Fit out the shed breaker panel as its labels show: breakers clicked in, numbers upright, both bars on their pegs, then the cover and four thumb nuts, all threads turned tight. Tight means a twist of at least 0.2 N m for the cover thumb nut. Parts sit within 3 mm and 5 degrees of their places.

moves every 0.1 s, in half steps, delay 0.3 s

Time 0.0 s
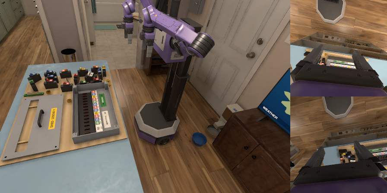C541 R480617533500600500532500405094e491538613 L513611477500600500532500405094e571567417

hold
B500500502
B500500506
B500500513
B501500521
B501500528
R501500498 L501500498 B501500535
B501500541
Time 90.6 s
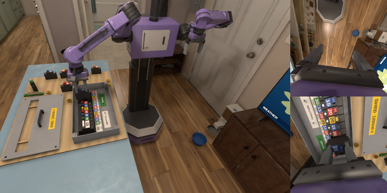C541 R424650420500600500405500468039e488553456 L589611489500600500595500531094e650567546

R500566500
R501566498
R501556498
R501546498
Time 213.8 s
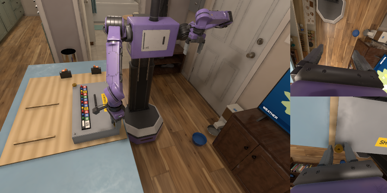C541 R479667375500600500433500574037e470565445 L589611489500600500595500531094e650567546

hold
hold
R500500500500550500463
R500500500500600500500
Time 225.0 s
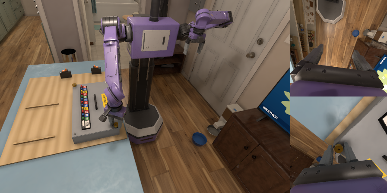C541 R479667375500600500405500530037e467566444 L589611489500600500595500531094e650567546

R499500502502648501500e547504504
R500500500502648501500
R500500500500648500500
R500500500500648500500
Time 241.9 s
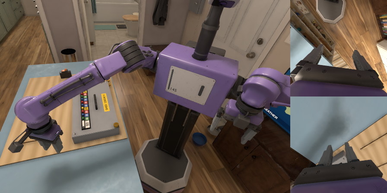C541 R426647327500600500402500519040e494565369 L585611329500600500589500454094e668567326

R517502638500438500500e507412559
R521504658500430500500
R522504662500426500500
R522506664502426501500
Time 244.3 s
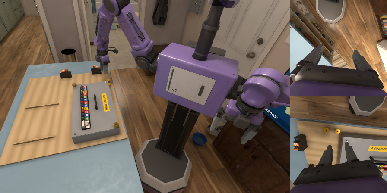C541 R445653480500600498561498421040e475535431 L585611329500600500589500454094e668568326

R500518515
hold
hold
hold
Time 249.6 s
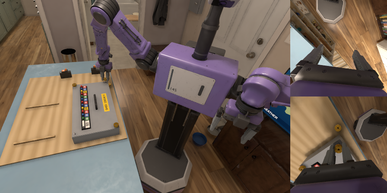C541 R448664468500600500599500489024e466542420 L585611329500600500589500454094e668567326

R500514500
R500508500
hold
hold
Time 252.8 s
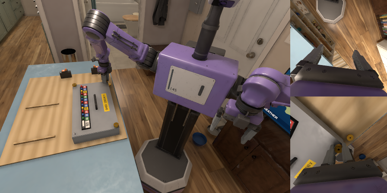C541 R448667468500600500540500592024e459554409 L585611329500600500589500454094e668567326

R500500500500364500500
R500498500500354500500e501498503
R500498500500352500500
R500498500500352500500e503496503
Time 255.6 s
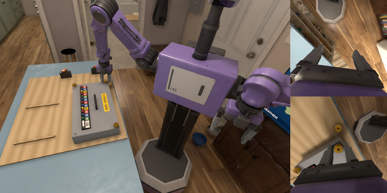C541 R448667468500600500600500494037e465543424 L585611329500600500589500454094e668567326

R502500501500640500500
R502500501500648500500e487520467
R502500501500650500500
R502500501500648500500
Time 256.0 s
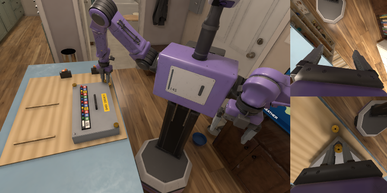C541 R448667468500600500592500461026e464544421 L585611329500600500589500454094e668567326

R502500501500648500500e489516476
R502500501500648500500
R502500501500648500500
R502500501500648500500e493514483
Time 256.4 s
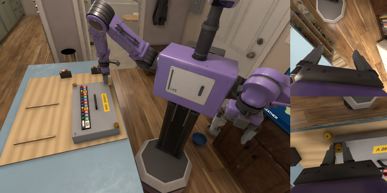C541 R448667468500600500526500403026e462547416 L585611329500600500589500454094e668568326

R502500501500648500500
R502500501500648500500
R502500501500650500500e495510488
R502500501500648500500
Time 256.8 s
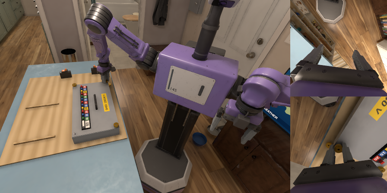C541 R448667468500600500441500419026e460550413 L585611329500600500589500454094e668567326

R502500501500648500500e495512488
R502500501499648502500
R502500501499650502500e496508492
R502500501499648502500
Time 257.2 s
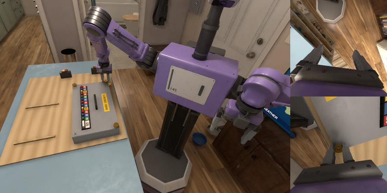C541 R448667468500600500400500496026e459552411 L585611329500600500589500454094e668567326

R502500501500648500500e498508493
R502500501500648500500
R502500501500648500500e498508493
R502500501500646500500
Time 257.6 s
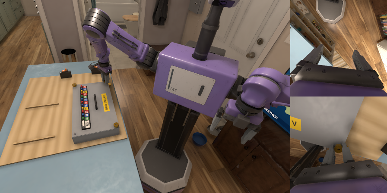C541 R448667468500600500435500576026e459553410 L585611329500600500589500454094e668567326

R502500501500632500500
R502500501500602500500e499504497
R502500501500530500500
R502500501500454500511
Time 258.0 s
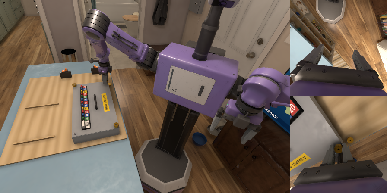C541 R448667468500600500518500598026e459554409 L585611329500600500589500454094e668567326

R502500501500392500500e499498502
R500500500500364500500
R500500500500354500500e500498500
R498500499500352500500
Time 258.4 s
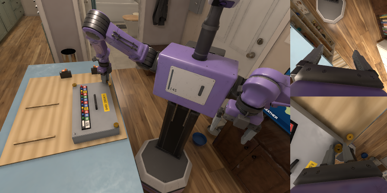C541 R448667468500600500530500596037e459554409 L585611329500600500589500454094e668568326

R500500500500352500500e503496503
R500498500500352500500
R500498500500352500500e503496505
R500498500500352500500
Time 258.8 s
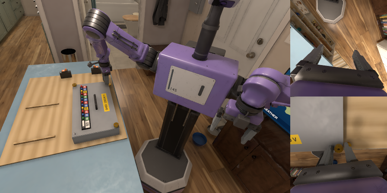C541 R448667468500600500446500584037e459553409 L585611329500600500589500454094e668567326

R500500500500352500500e500494506
R500500500500352500500
R500500500500352500500e502494507
R500500500500352500500
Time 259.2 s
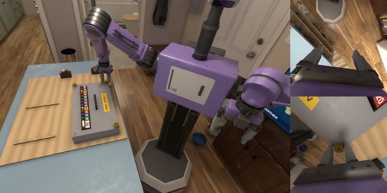C541 R448667468500600500400500510037e459552410 L585611329500600500589500454094e668567326

R500500500500352500500
R500500500500352500500e505490512
R500500500502354501500
R502500501502354501500
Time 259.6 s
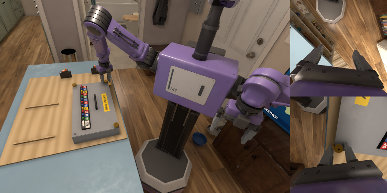C541 R448667468500600500430500428037e460551412 L585611329500600500589500454094e668567326

R500500500502352501500e508488515
R502500501501352498500
R500500500501352498500
R500500500500352500500e509482524
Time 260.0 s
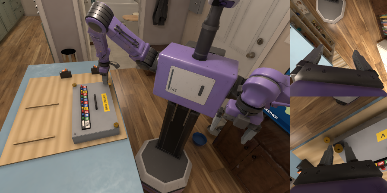C541 R448667468499600500512500401037e461549415 L585611329500600500589500454094e668567326

R500500500500352500500
R502500501502360501500
R500500500500402500500
R500500500500450500500
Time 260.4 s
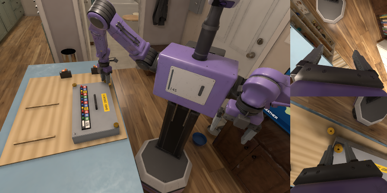C541 R448667468500600500585500448037e463546418 L585611329500600500589500454094e668568326

hold
hold
hold
R500500500500550500463e493510481
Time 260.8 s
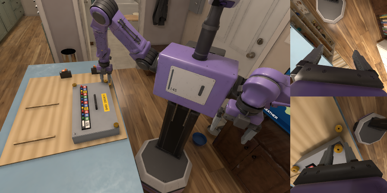C541 R448667468500600500600500500037e464544423 L585611329500600500589500454094e668567326

R500500500500600500500
R500500500500640500500
R501500498500648500500e487518469
R500500500500648500500
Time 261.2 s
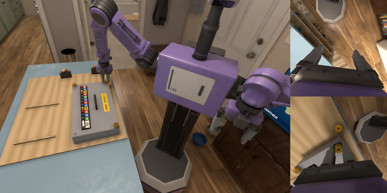C541 R448667468500600500599500486025e464544422 L585611329500600500589500454094e668568326

R500500500500648500500e488518473
R500500500500648500500
R500500500500648500500e492516479
R500500500500648500500
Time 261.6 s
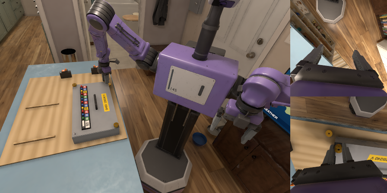C541 R448667468500600500552500414024e462547417 L585611329500600500589500454094e668567326

R500500500500648500500
R500500500499648502500e496512486
R500500500499648502500
R500500500499648502500
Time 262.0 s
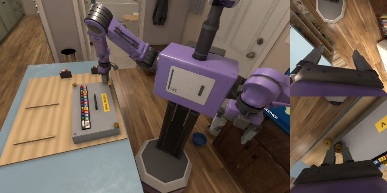C541 R448667468500600500465500406024e460550413 L585611329500600500589500454094e668567326

R500500500499650502500e496508492
R500500500499650502500
R500500500499648502500
R500500500499648502500e497506495
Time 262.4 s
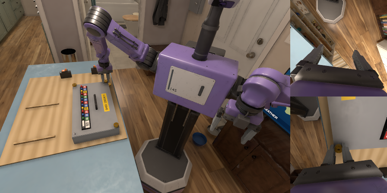C541 R448667468500600500405500469024e460552411 L585611329500600500589500454094e668568326

R502500501499648502500
R502500501500648500500
R502500501500648500500e497506495
R502500501500648500500
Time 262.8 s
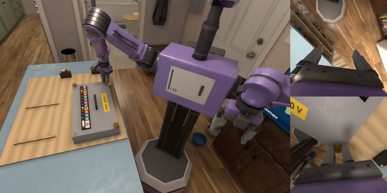C541 R448667468500600500417500555024e459553410 L585611329500600500589500454094e668567326

R502500501500646500500e496508492
R502500501500632500500
R502500501500602500500
R502500501500530500500
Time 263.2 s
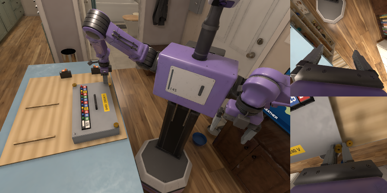C541 R448667468500600500491500600024e459554409 L585611329500600500589500454094e668567326

R502500501500454500513e501500498
R502500501500392500500
R502500501500364500500e500500500
R500498500500354500500
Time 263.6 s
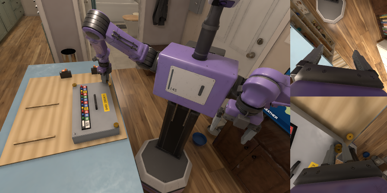C541 R448667468500600500538500592024e459554409 L585611329500600500589500454094e668567326

R500500500500352500500e502496501
R498500499500352500500
R500500500500352500500e501496503
R500498500500352500500
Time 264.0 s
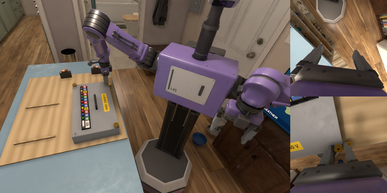C541 R448667468500600500461500592037e459554409 L585611329500600500589500454094e668567326

R500500500500352500500e501494504
R500500500500352500500
R500500500500352500500e502494507
R500500500500352500500
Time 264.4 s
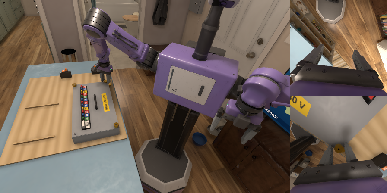C541 R448667468500600500404500527037e459553410 L585611329500600500589500454094e668567326

R500500500500354500500e504494508
R500500500500352500500
R500500500502352501500e503492509
R500500500502352501500
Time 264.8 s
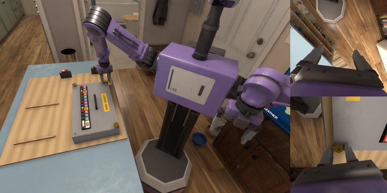C541 R448667468500600500419500441037e460552411 L585611329500600500589500454094e668567326

R502500501502352501500
R503500499501352498500e507488517
R500500500501352498500
R500500500501352498500e508488515
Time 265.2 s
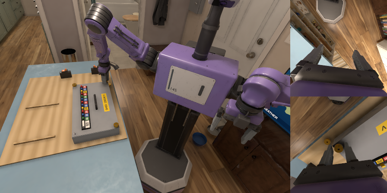C541 R448667468499600500495500400037e460550413 L585611329500600500589500454094e668567326

R500500500500352500500
R500500500500352500500e510484522
R500500500500362500500
R500498500500402500500
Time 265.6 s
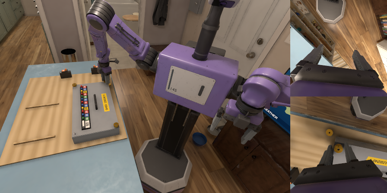C541 R448667468500600500575500434037e462547417 L585611329500600500589500454094e668567326

hold
hold
R500500500
hold
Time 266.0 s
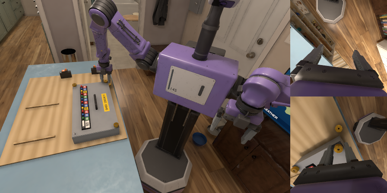C541 R448667468500600500600500502037e463544421 L585611329500600500589500454094e668567326

R500500500500508500463
R500500500500550500500e494508486
R500500500500598500500
R500500500500634500500e486520470
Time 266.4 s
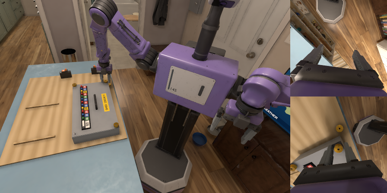C541 R448667468500600500600500504035e464544422 L585611329500600500589500454094e668567326

R500500500500646500500
R500500500500648500500e488520473
R502500501500648500500
R502500501500648500500
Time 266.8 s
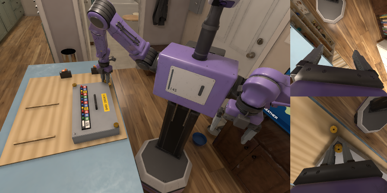C541 R448667468500600500586500450026e463546419 L585611329500600500589500454094e668567326

R502500501500648500500e493514483
R502500501500648500500
R500500500500648500500e493516483
R500500500500648500500
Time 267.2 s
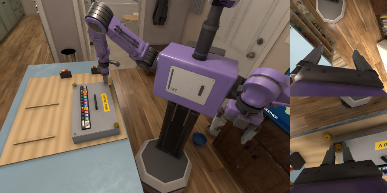C541 R448667468500600500514500401026e461549415 L585611329500600500589500454094e668567326

R500500500500648500500e495512488
R500500500500648500500
R500500500500648500500e497510491
R500500500500650500500
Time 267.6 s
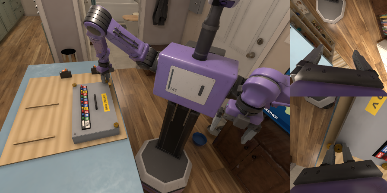C541 R448667468500600500432500427026e460551412 L585611329500600500589500454094e668567326

R500500500499650502500e497508491
R500500500499648502500
R500500500499648502500
R500500500500648500500e497506495
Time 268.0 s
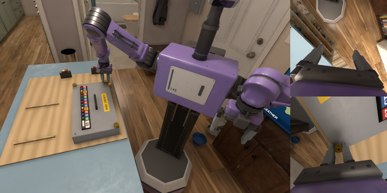C541 R448667468500600500400500508026e459552410 L585611329500600500589500454094e668567326

R500500500500650500500
R500500500500648500500
R500500500500646500500e497504495
R500500500500630500500
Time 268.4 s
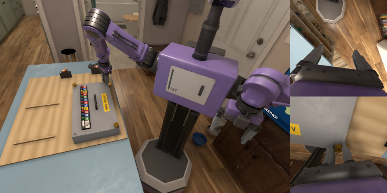C541 R448667468500600500444500583026e459553410 L585611329500600500589500454094e668567326

R500500500500602500500
R500500500500530500500e501502498
R500500500500454500511
R500500500500392500500e500500500
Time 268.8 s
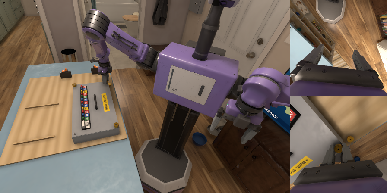C541 R448667468500600500525500597026e458554409 L585611329500600500589500454094e668567326

R500500500500364500500
R500500500500356500500e499498502
R500502500500352500500
R500500500500352500500e501498503
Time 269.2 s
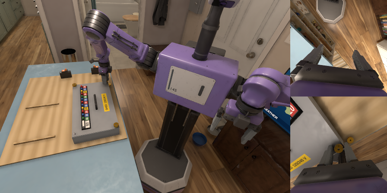C541 R448667468500600500499500600037e459554409 L585611329500600500589500454094e668567326

R500500500500352500500
R499500502500352500500e503496505
R500500500500352500500
R502500501500352500500e503496505
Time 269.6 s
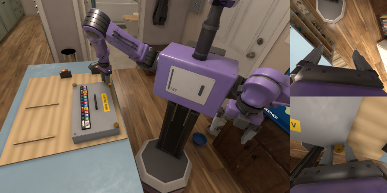C541 R448668468500600500421500562037e459553410 L585611329500600500589500454094e668567326

R502500501500352500500
R502500501500352500500e500496506
R500500500500352500500
R500500500500354500500
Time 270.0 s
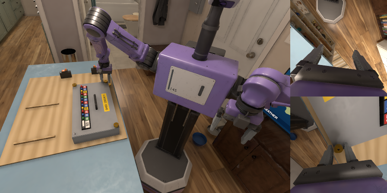C541 R448668468500600500403500477037e459552411 L585611329500600500589500454094e668568326

R500500500502354501500e503492509
R500500500502352501500
R500500500502352501500
R500500500500352500500e506490514
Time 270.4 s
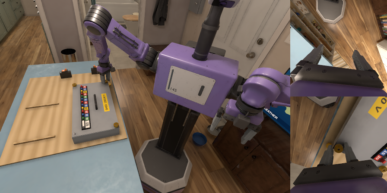C541 R448668468500600500457500410037e460551413 L585611329500600500589500454094e668567326

R500500500501352498500
R500500500501352498500
R500500500502352501500e509484519
R500500500500352500500
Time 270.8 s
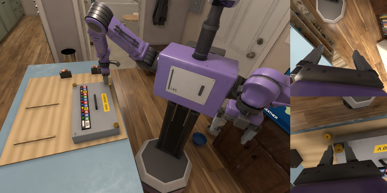C541 R448668468499600500543500410037e460549415 L585611329500600500589500454094e668567326

R500500500500360500500
R500500500500402500500
R500500500500450500500
hold
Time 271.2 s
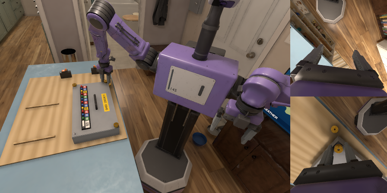C541 R448668468500600500597500478037e462547418 L585611329500600500589500454094e668567326

hold
hold
hold
R500498500500546500463e495508484
